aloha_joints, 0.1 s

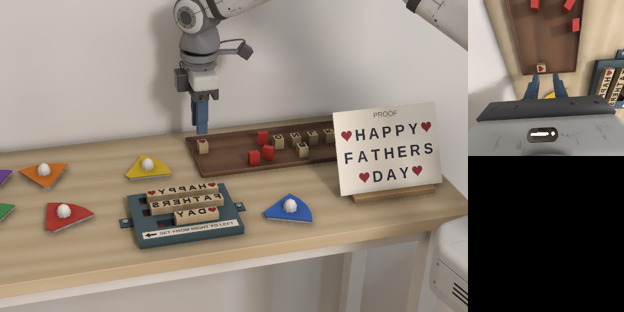R joints -28 57 64 0 59 130, 670 330 74, 0 0 -100, -98 21 0, 28. Torso joints 497. Base. Camera -492 886 743, 76 -41 -50, -47 -88 1
[-0.496, 0.993, 1.116, 0.001, 1.030, 2.276, 0.25, 0.497, 0.000, 0.000, 0.000]

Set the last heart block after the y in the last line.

[-0.480, 1.015, 1.089, -0.004, 1.031, 2.263, 0.25, 0.497, 0.000, 0.000, 0.000]
